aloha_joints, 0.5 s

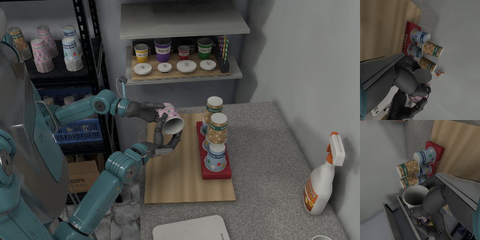R joints 7 12 -28 118 15 -35 155, 488 -22 1135, 58 70 40, 57 -1 -82, 56, tips 15 11 125, 21 83 126, 4 82 126. L joints 4 7 -23 118 21 -35 145, 491 32 1137, 59 -68 43, -58 1 82, 48, tips 15 -16 124, 21 -77 125, 4 -80 125. Torso joints 437. Base. Camera 263 -729 1812, 25 70 -67, 94 -33 1
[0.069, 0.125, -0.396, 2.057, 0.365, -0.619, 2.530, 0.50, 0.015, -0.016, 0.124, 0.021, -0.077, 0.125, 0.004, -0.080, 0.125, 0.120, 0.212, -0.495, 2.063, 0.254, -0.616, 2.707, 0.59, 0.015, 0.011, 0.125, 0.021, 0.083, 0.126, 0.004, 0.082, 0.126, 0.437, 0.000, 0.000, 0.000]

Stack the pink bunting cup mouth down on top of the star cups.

[0.067, 0.128, -0.394, 2.060, 0.368, -0.619, 2.530, 0.33, 0.015, -0.023, 0.123, 0.021, -0.072, 0.125, 0.004, -0.076, 0.124, 0.120, 0.206, -0.497, 2.060, 0.250, -0.616, 2.706, 0.65, 0.015, 0.007, 0.125, 0.021, 0.086, 0.126, 0.004, 0.086, 0.126, 0.437, 0.000, 0.000, 0.000]
